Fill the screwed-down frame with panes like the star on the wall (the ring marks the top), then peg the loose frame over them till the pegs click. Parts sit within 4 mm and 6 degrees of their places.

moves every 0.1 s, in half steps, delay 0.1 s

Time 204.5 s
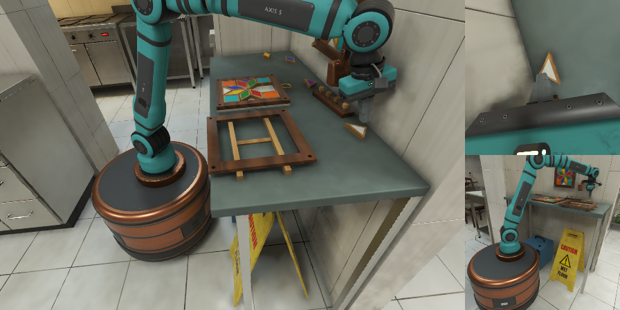C539 R586585381526597502404526490000

R498526501
R498528501
R498524501
R496520501
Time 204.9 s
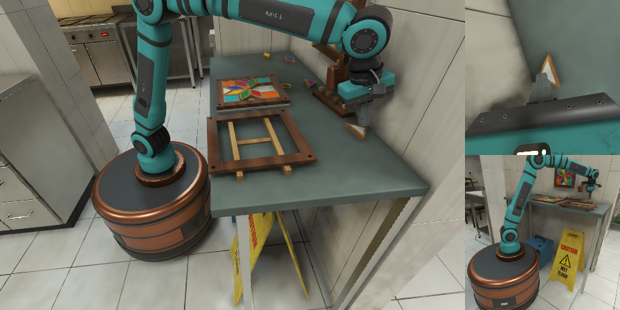C539 R586589381526597502404526490000

R497510503
R494506506
R490506516
R483506526
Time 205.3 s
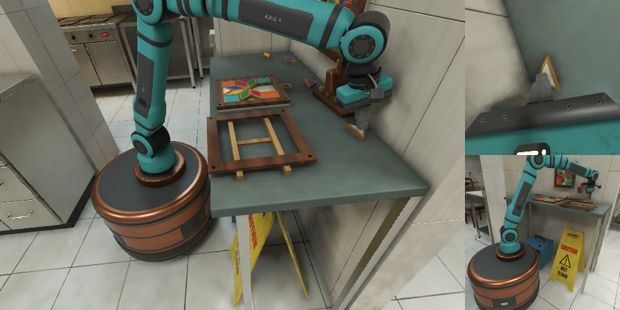C539 R586590381526597502404526490000

R477506534
R474506537
R473506540
R471506541
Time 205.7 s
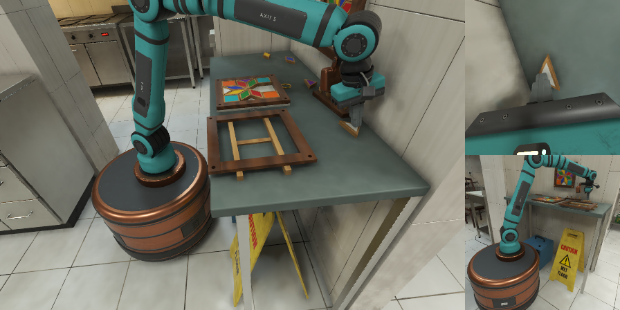C539 R582590386526597502404526490000

R471504541
R472502538
R480492529
R487478519
